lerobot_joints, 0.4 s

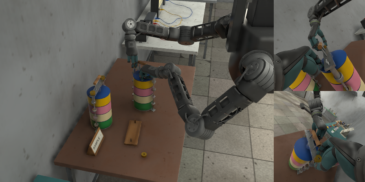R joints 50 37 -31 74 87 -101 -77, 569 -273 274, 0 0 -100, -18 98 0, 28, tips 15 25 124, 24 69 125, 6 68 125, -10 40 66. L joints 36 7 -67 101 -9 -57 50, 505 -174 237, 40 -26 -88, -75 46 -48, 0, tips 17 -51 119, 24 -54 127, 6 -48 124, -10 -43 57. Torso joints 408. Base. Camera 430 1193 1125, 7 -81 -58, -100 -8 -1
{"right_j1.pos": 49.5, "right_j2.pos": 37.0, "right_j3.pos": -31.0, "right_j4.pos": 73.6, "right_j5.pos": 86.9, "right_j6.pos": -101.2, "right_j7.pos": -77.3, "right_grip.pos": 29, "right_thumb_x.pos": 15.1, "right_thumb_y.pos": 25.3, "right_thumb_z.pos": 124.4, "right_index_x.pos": 23.7, "right_index_y.pos": 68.8, "right_index_z.pos": 125.0, "right_middle_x.pos": 5.9, "right_middle_y.pos": 68.1, "right_middle_z.pos": 125.1, "right_ring_x.pos": -9.9, "right_ring_y.pos": 40.1, "right_ring_z.pos": 66.0, "left_j1.pos": 35.6, "left_j2.pos": 7.4, "left_j3.pos": -66.9, "left_j4.pos": 100.7, "left_j5.pos": -8.6, "left_j6.pos": -57.4, "left_j7.pos": 49.8, "left_grip.pos": 0, "left_thumb_x.pos": 16.7, "left_thumb_y.pos": -51.3, "left_thumb_z.pos": 118.6, "left_index_x.pos": 23.6, "left_index_y.pos": -54.1, "left_index_z.pos": 126.6, "left_middle_x.pos": 6.4, "left_middle_y.pos": -47.7, "left_middle_z.pos": 123.7, "left_ring_x.pos": -10.0, "left_ring_y.pos": -42.9, "left_ring_z.pos": 56.5, "t1.pos": 407.9, "forward.pos": 0.0, "left.pos": 0.0, "turn_left.pos": 0.0}

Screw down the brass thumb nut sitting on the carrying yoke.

{"right_j1.pos": 48.7, "right_j2.pos": 37.7, "right_j3.pos": -30.6, "right_j4.pos": 75.0, "right_j5.pos": 87.2, "right_j6.pos": -101.0, "right_j7.pos": -76.4, "right_grip.pos": 20, "right_thumb_x.pos": 15.0, "right_thumb_y.pos": 26.5, "right_thumb_z.pos": 124.7, "right_index_x.pos": 23.7, "right_index_y.pos": 62.0, "right_index_z.pos": 125.1, "right_middle_x.pos": 5.9, "right_middle_y.pos": 59.5, "right_middle_z.pos": 125.2, "right_ring_x.pos": -9.9, "right_ring_y.pos": 40.1, "right_ring_z.pos": 65.6, "left_j1.pos": 35.2, "left_j2.pos": 7.2, "left_j3.pos": -67.6, "left_j4.pos": 99.4, "left_j5.pos": -8.5, "left_j6.pos": -57.8, "left_j7.pos": 49.6, "left_grip.pos": 0, "left_thumb_x.pos": 15.8, "left_thumb_y.pos": -56.7, "left_thumb_z.pos": 115.0, "left_index_x.pos": 22.0, "left_index_y.pos": -42.2, "left_index_z.pos": 122.6, "left_middle_x.pos": 4.3, "left_middle_y.pos": -41.8, "left_middle_z.pos": 120.9, "left_ring_x.pos": -10.0, "left_ring_y.pos": -43.9, "left_ring_z.pos": 54.5, "t1.pos": 407.1, "forward.pos": 0.0, "left.pos": -0.1, "turn_left.pos": 0.0}
